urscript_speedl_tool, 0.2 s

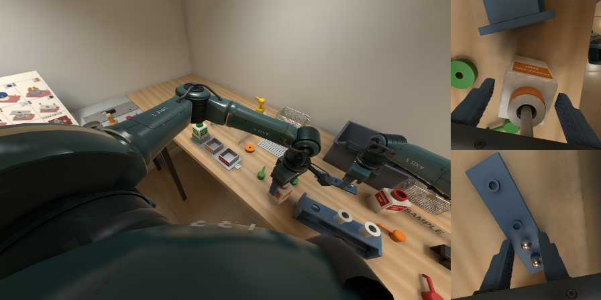R 468 515 312, 0 100 1, 74 0 67, 31. L 196 463 266, -1 100 0, -86 -1 -51, 76. Base. Camera 540, 0 73 69, 100 0 0

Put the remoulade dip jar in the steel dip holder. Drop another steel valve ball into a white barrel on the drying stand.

speedl(in_tool([0.000, 0.000, 0.000, 0.00, 0.00, 0.00]), a=5) # right
rq_move(230) # right
speedl(in_tool([0.000, 0.000, 0.002, 0.00, 0.00, 0.00]), a=5) # left
rq_move(133) # left
set_base([0.000, 0.000, 0.00])
